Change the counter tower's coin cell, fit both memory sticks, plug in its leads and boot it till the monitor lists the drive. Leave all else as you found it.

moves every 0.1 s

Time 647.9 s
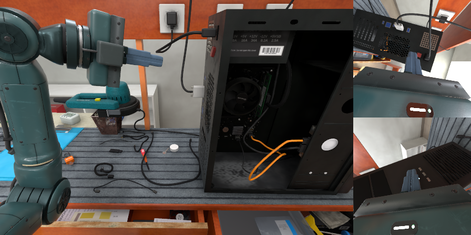C528 R625538350458542580519591462000e631545239 L488517338583524551521403512000e428577303 E500529

hold
hold
hold
hold
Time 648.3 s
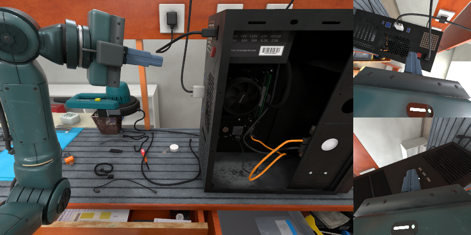C528 R625538350458542580519591462000e631545239 L488517338583524551521403512000e428577303 E500529

hold
hold
hold
hold
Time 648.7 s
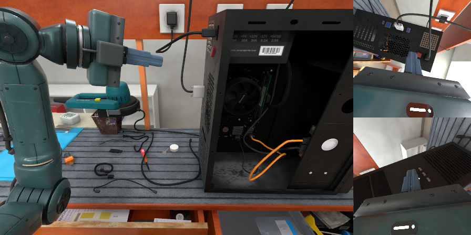C528 R626538350458542580519591462000e631545239 L488517338583524551521403512000e428577303 E500529

hold
hold
hold
hold
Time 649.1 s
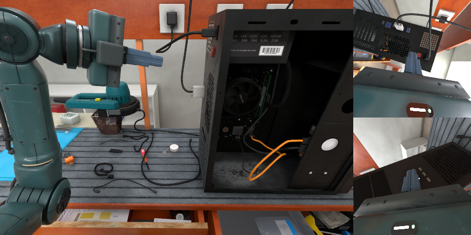C528 R626538350458542580519591462000e631545239 L488517338583524551521403512000e428577303 E500529

hold
hold
R504500494500500500540 L496500499500500500540
R508500488500500500540 L493500498500500500540
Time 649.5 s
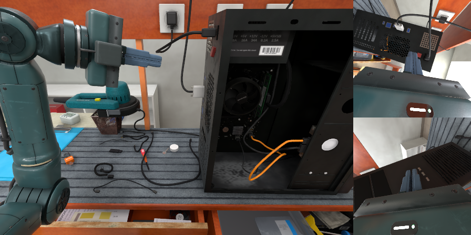C528 R627538348458542580519591462009e631545238 L487517338583524551521403512004e428577303 E500529

R514499478500500500540 L491500497500500500540
R519500471500500500537 L492500497500500500540
R520500469 L496500498500500500533
R518501472 L499500499
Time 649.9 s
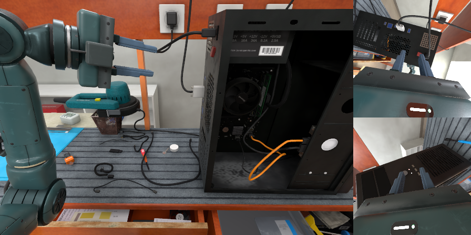C528 R634538336458542580519591462045e631544229 L485517337583524551521403512040e426578302 E500529

R514501478
R509501485
R504500493
hold
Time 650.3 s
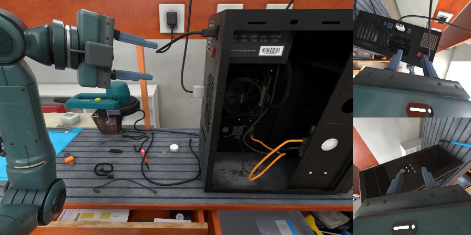C528 R638538331458542580519591462050e631544224 L485517337583524551521403512050e426578302 E500529

hold
hold
hold
hold
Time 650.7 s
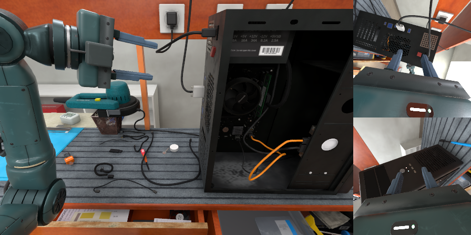C528 R638538331458542580519591462050e631544224 L485517337583524551521403512050e426578302 E500529

hold
hold
hold
hold
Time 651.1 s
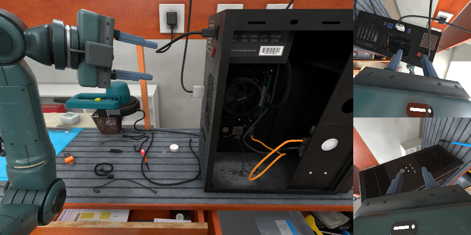C528 R638538331458542580519591462050e631544224 L485517337583524551521403512050e426578302 E500529

hold
hold
hold
hold
